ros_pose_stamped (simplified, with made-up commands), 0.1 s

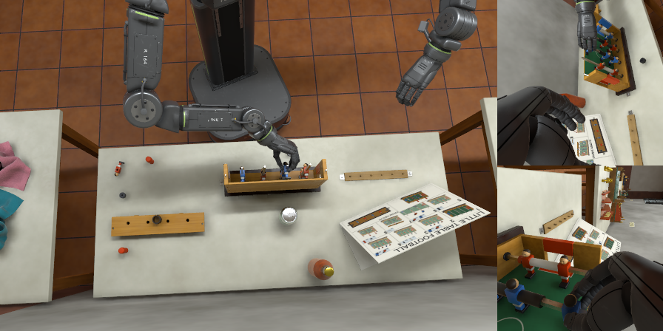R 533 -52 834, 72 -21 -67, 28 96 0, 10, tips 11 27 104, 18 49 106, 3 50 106, -10 42 101, -23 45 91. L 501 321 990, 33 9 -94, -26 97 0, 50, tips 13 -8 105, 18 -71 105, 3 -71 105, -11 -71 102, -23 -73 92. Base. Camera 707 -250 1946, -20 8 -98, 40 92 0
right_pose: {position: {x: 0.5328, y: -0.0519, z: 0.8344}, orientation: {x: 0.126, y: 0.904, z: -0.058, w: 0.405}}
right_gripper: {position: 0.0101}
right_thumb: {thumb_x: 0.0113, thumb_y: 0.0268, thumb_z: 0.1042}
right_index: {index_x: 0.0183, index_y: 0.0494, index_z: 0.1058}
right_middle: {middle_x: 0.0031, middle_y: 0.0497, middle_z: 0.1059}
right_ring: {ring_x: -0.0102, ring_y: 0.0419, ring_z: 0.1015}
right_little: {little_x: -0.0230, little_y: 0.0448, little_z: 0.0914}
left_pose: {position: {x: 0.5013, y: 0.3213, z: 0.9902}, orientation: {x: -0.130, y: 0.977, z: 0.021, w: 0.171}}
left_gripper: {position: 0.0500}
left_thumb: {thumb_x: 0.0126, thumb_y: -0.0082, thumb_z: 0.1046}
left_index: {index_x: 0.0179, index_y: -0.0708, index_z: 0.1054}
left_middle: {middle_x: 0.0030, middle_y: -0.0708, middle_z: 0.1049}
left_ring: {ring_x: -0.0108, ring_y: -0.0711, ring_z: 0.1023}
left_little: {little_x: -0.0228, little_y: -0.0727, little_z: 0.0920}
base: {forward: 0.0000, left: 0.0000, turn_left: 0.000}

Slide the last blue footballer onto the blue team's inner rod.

right_pose: {position: {x: 0.5334, y: -0.0531, z: 0.8092}, orientation: {x: 0.129, y: 0.898, z: -0.060, w: 0.417}}
right_gripper: {position: 0.0000}
right_thumb: {thumb_x: 0.0137, thumb_y: 0.0368, thumb_z: 0.1017}
right_index: {index_x: 0.0174, index_y: 0.0419, index_z: 0.1032}
right_middle: {middle_x: 0.0033, middle_y: 0.0463, middle_z: 0.1045}
right_ring: {ring_x: -0.0104, ring_y: 0.0412, ring_z: 0.1013}
right_little: {little_x: -0.0221, little_y: 0.0449, little_z: 0.0919}
left_pose: {position: {x: 0.5014, y: 0.3212, z: 0.9904}, orientation: {x: -0.130, y: 0.976, z: 0.021, w: 0.171}}
left_gripper: {position: 0.0506}
left_thumb: {thumb_x: 0.0123, thumb_y: -0.0076, thumb_z: 0.1048}
left_index: {index_x: 0.0179, index_y: -0.0711, index_z: 0.1055}
left_middle: {middle_x: 0.0038, middle_y: -0.0703, middle_z: 0.1047}
left_little: {little_x: -0.0227, little_y: -0.0727, little_z: 0.0920}
base: {forward: 0.0002, left: 0.0000, turn_left: 0.000}
